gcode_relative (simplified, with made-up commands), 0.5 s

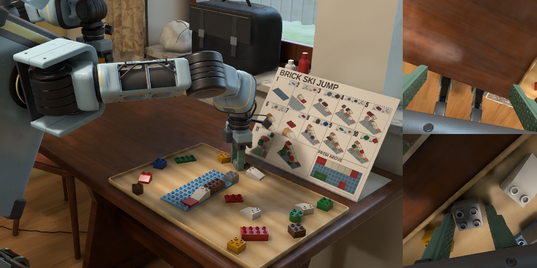R 590 -403 19, 0 0 -100, -61 -79 0, 42. L 431 31 245, 0 0 -100, 0 -100 0, 110. Base. Camera -590 -1144 711, 74 55 -39, 60 -80 2

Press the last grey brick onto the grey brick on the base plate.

T1 G91 G1 X0.5 Y-0.3 Z-0.4 A0.0 B0.0 C-0.4 S0.0
